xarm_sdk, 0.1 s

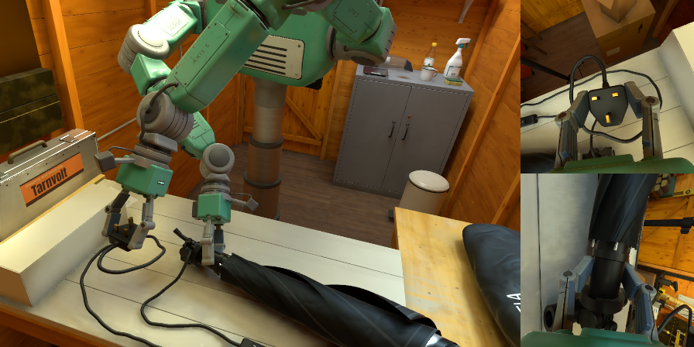R 543 213 45, 61 47 -64, 68 10 72, 37. L 681 129 158, 57 6 -82, 10 -99 0, 47. Base. Camera 944 545 561, -74 -44 -50, -55 83 8
right.set_servo_cartesian([543.2, 212.7, 44.7, 131.5, -14.8, 114.6])
right.set_gripper_position(270)
left.set_servo_cartesian([681.2, 128.9, 158.5, 179.9, -35.3, 6.0])
left.set_gripper_position(343)
base.move(0.0, 0.0, 0.0)

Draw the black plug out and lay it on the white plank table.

right.set_servo_cartesian([542.8, 212.6, 46.0, 131.3, -14.8, 114.5])
right.set_gripper_position(200)
left.set_servo_cartesian([666.8, 165.9, 186.0, 179.8, -35.2, -1.9])
left.set_gripper_position(273)
base.move(-0.1, 0.0, 0.0)
